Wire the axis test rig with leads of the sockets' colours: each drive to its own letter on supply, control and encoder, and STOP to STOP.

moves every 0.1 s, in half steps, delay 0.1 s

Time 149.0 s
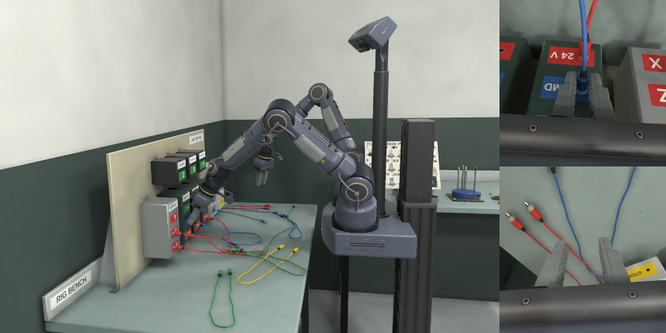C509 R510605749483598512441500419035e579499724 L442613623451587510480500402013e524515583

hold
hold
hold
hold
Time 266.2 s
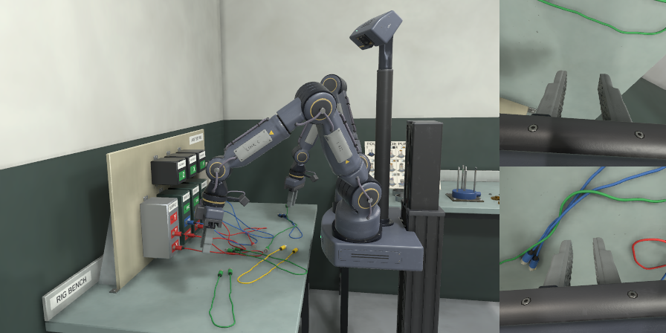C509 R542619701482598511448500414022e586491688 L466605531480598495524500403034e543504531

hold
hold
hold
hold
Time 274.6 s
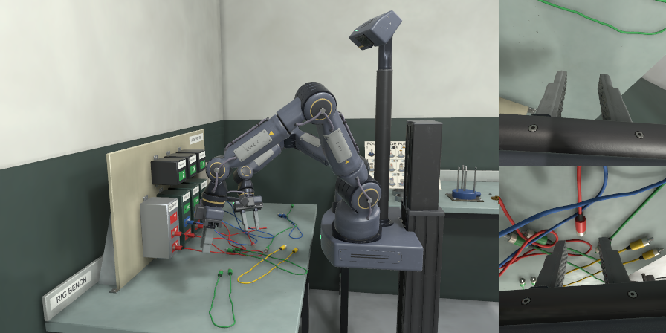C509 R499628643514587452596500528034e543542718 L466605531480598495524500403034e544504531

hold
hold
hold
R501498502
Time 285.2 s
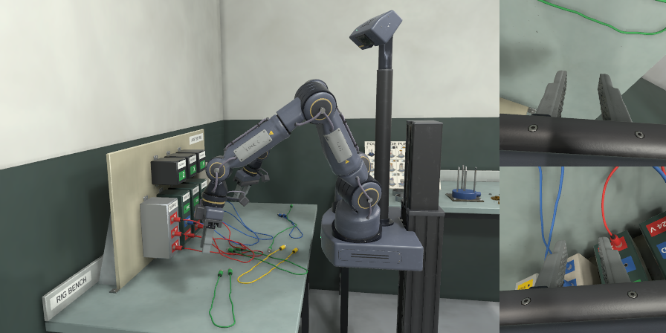C509 R489605680463590521435491425034e564494665 L466605531480598495524500403034e543503531

R590522602501518496500
R589520596501516496500
R589522598501516496500
R589522596501516496500
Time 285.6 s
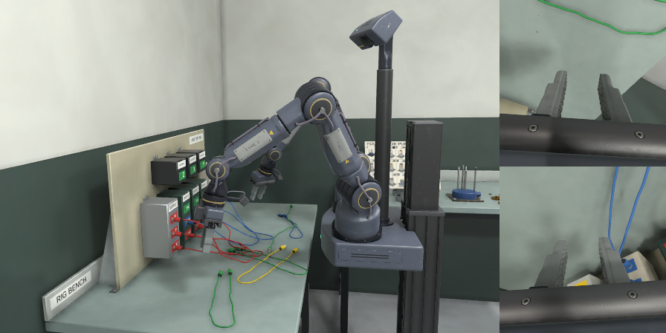C509 R507610701469591526426494433034e570493673 L466605531480598495524500403034e543503531

R591522597502516493500
R588522594500516494500
R583532591501518496500
R575542579501518496500
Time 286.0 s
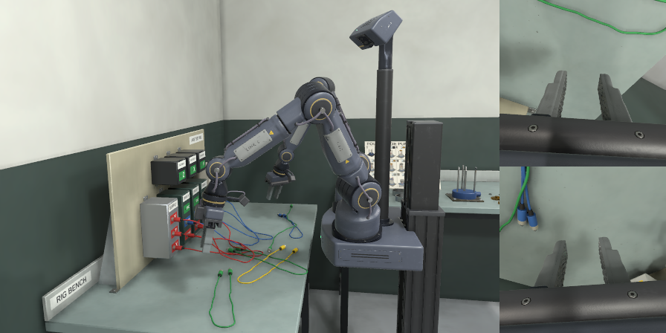C509 R526615722476593529418497443034e572494684 L466605531480598495524500403034e543504531

R549552550500516494500
R525556526501514496500
R509538510501508497500
R505512503
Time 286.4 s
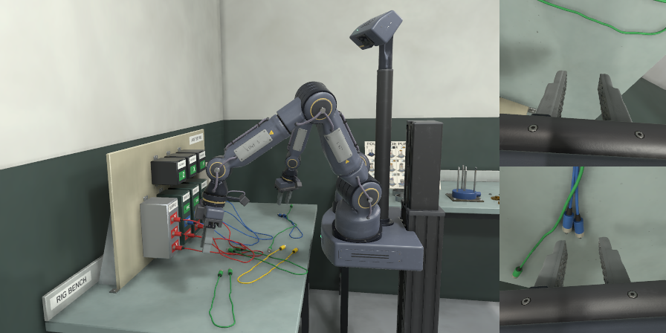C509 R535626731482593532413500451034e563499688 L466605531480598495524500403034e543504531

hold
R502498499
hold
hold
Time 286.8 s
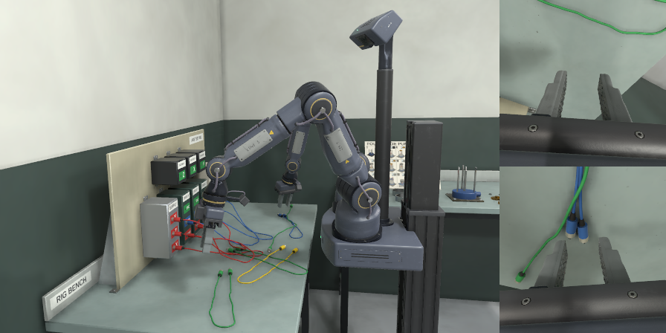C509 R536627732483593532412500452034e561500688 L466605531480598495524500403034e543503531

hold
R499498498
hold
hold
hold
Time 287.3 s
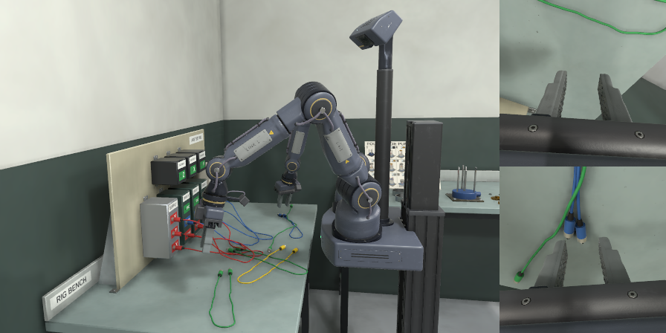C509 R535627731483593532412500452034e561500688 L466605531480598495524500403034e543503531

R489516526500502500490
R478534549
R473544555498502501500
R478542544
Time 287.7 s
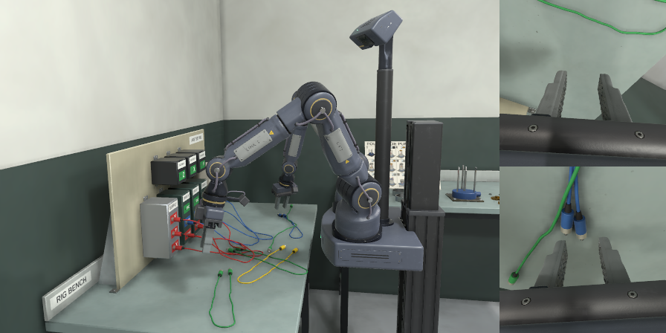C509 R531633739483593532411500453024e556506696 L466605531480598495524500403034e543504531

R486542529
R495538512500500500500
R505522490
R515506474
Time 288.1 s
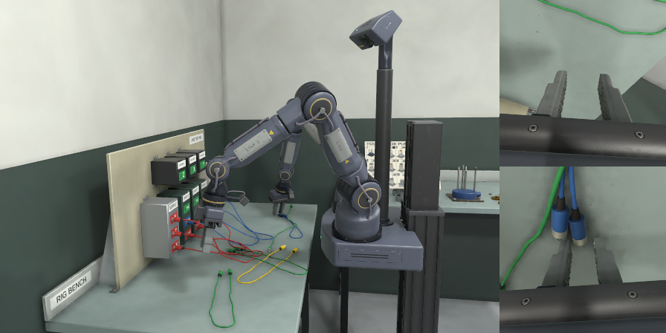C509 R529641743484594531411500454024e552512700 L466605531480598495524500403034e543503531

R519500467
R518500469
R511500482
hold
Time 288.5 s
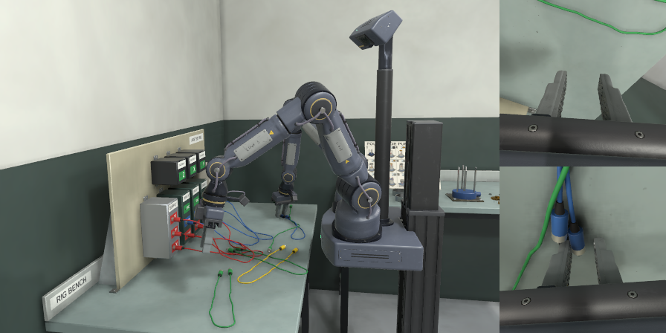C509 R532641737483593532411500454024e549512695 L466605531480598495524500403034e543503531

hold
R502500499500500500476
hold
hold
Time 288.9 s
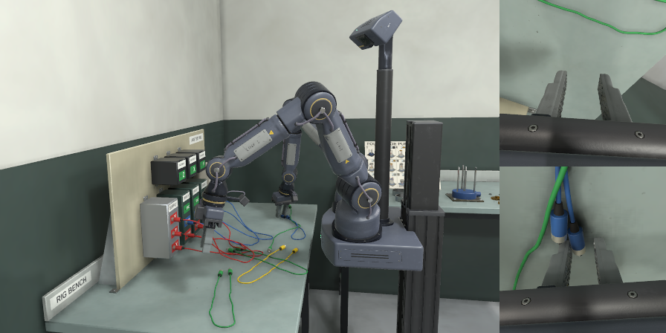C509 R533641737483593532411500454024e548512694 L466605531480598495524500403034e543503531

hold
hold
hold
hold
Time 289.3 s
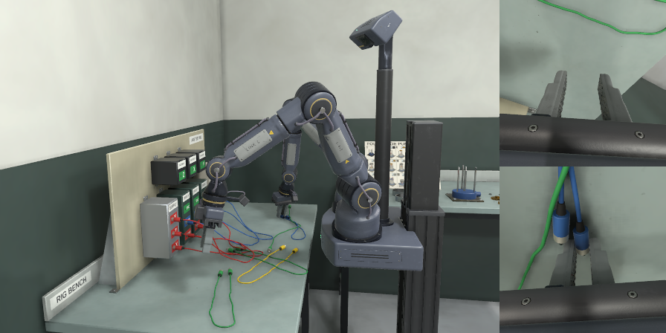C509 R533641737483593532411500454014e548512694 L466605531480598495524500403034e543503531

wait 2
R503500501
hold
R504500501
hold
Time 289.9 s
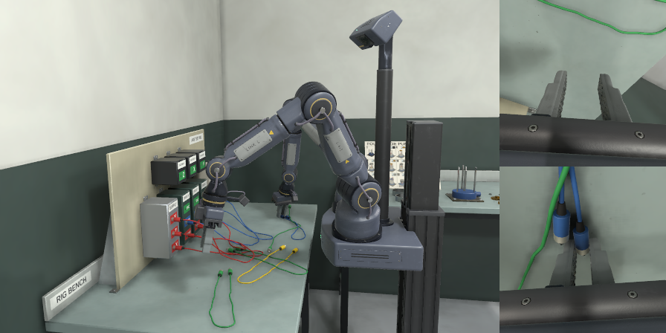C509 R533641737483593532411500454014e548512695 L466605531480598495524500403034e543503531

hold
hold
R502500499500500500510
R502500499500500500506
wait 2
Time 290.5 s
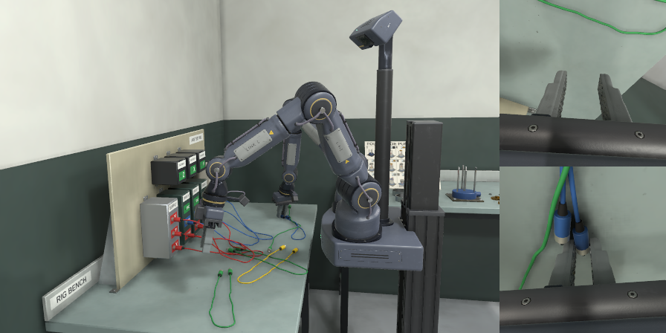C509 R533641737483593532411500454022e548512695 L466605531480598495524500403034e543503531

R503500497
R507500489
R511500482
R512500479
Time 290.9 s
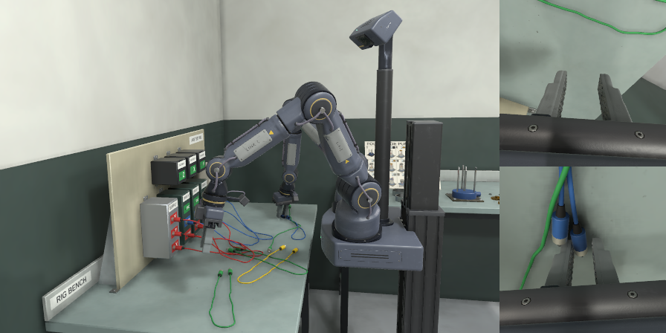C509 R533641736483593532411500454020e548512694 L466605531480598495524500403034e543503531

R510500484
hold
hold
R502500499500500500480
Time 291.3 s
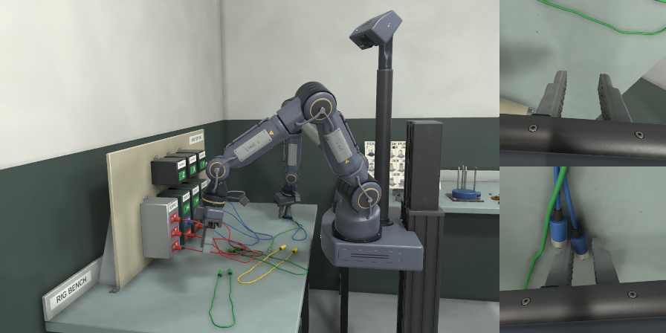C509 R535641733483593532411500454020e547512691 L466605531480598495524500403034e543503531

hold
hold
hold
hold
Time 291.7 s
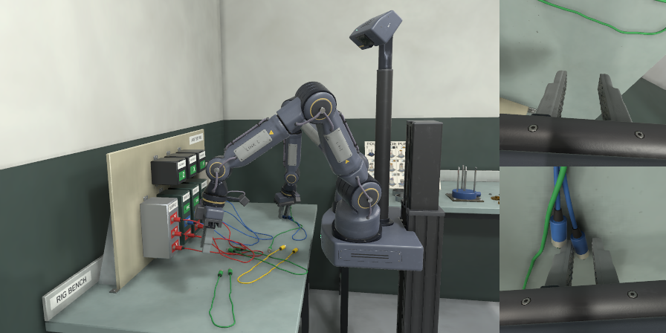C509 R535641733483593532411500454015e546512691 L466605531480598495524500403034e543503531

hold
hold
hold
hold
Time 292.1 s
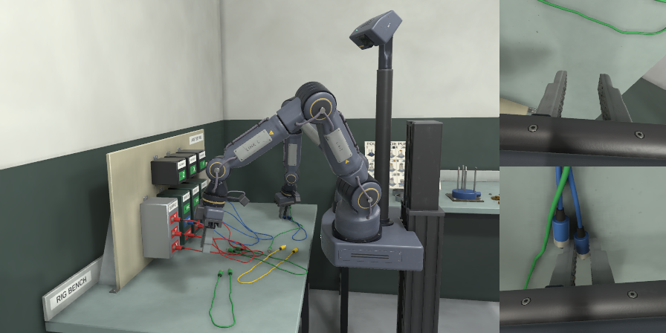C509 R535641733483593532411500454014e546512691 L466605531480598495524500403034e543503531

R502500499500500500510
R502500499500500500506
hold
hold
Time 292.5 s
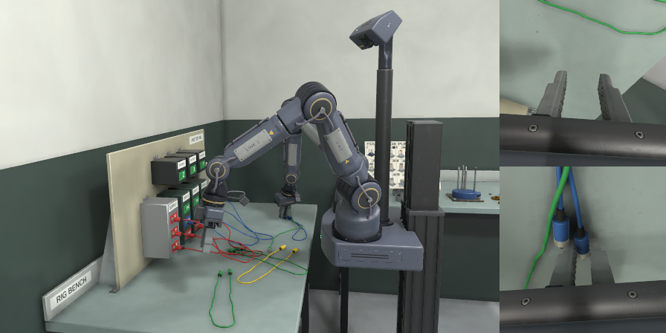C509 R535641733483593532411500454020e546512691 L466605531480598495524500403034e543503531

R500500500
hold
R503500495
R508500485e490502482
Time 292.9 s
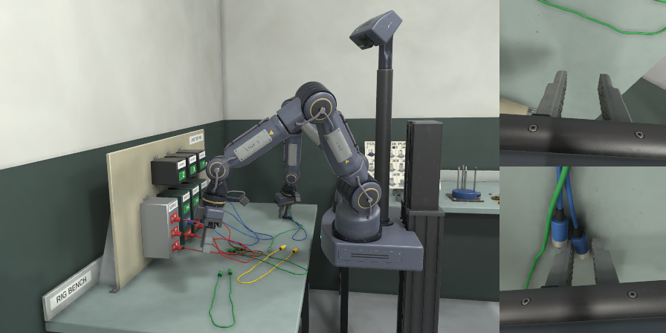C509 R535641732483593532411500454020e546512690 L466605531480598495524500403034e543503531

R511500482500500500480e490502480
R509500489e495502489
hold
hold
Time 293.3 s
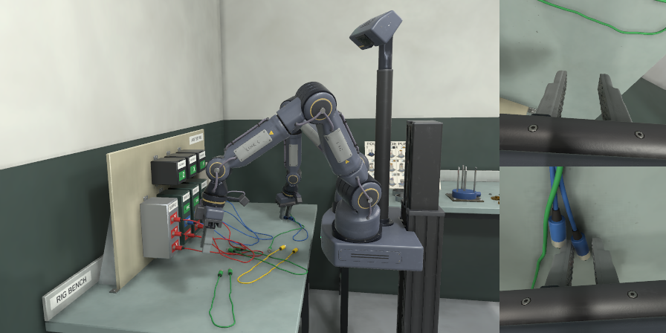C509 R536641730483593532411500454020e545512688 L466605531480598495524500403034e543504531

hold
hold
hold
hold
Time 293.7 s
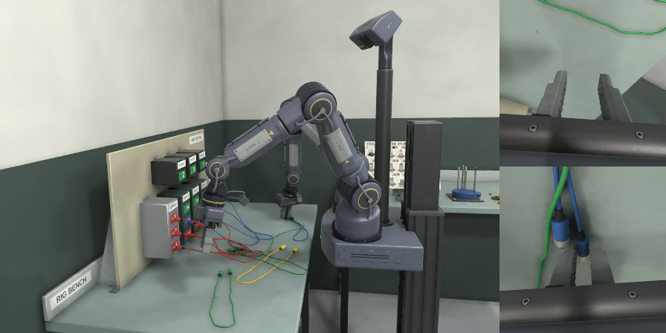C509 R536641730483593532411500454014e545512688 L466605531480598495524500403034e543504531

hold
hold
R499466498500496500500
R491434492500490500500
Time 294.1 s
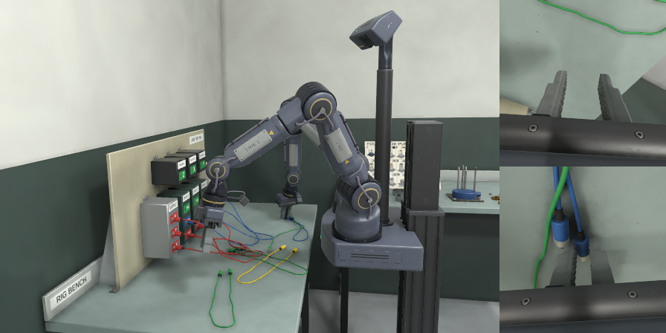C509 R536639730483593532412500452014e548509687 L466605531480598495524500403034e543504531

R468420470500480500500
R442424449500472500500
R422444432500468500500
R410462421500466500500
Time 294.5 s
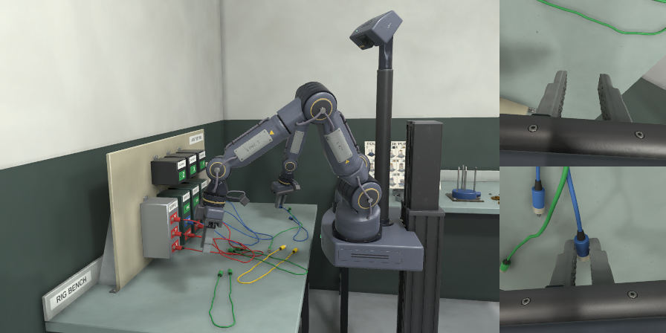C509 R527625722478593529421500439014e561499684 L466605531480598495524500403034e543504531

R409474417500468500500
R409476415498468501500
R409476417498468501500
R410474419499468503500
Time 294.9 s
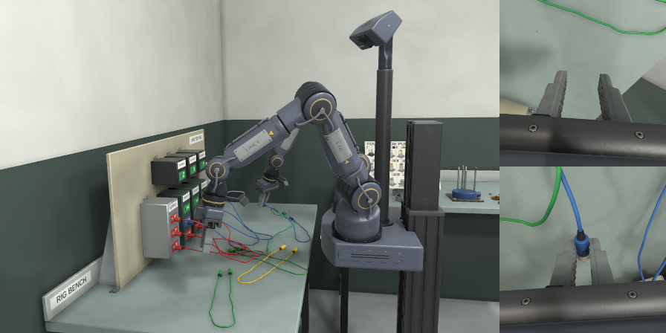C509 R504618702472594522440501420014e562497677 L466605531480598495524500403034e543504531

R409474417501468502500e482510502
R409474415500466500500e476516503
R409476422498468501500
R408478426498468501500
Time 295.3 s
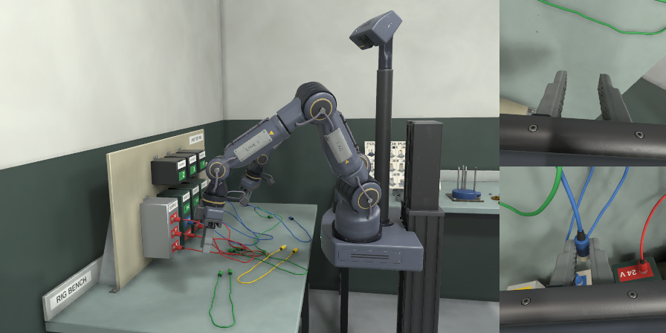C509 R484613684467593514461500408014e557500677 L466605531480598495524500403034e544504531

R414488447500472500500
R418498467501478502500
R425508488499484503500
R439512500498488501500
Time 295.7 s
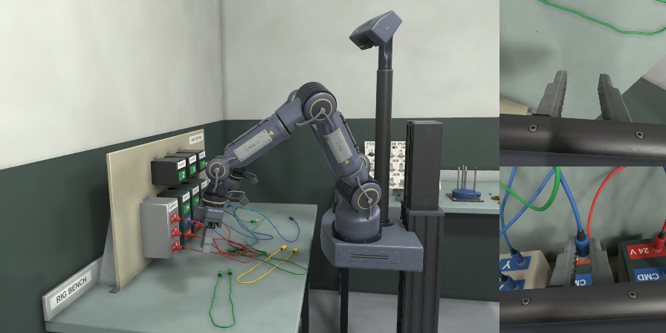C509 R466612675466594508478501403014e547508678 L466605531480598495524500403034e544504531

R466508504
R490502503501498502500
hold
hold
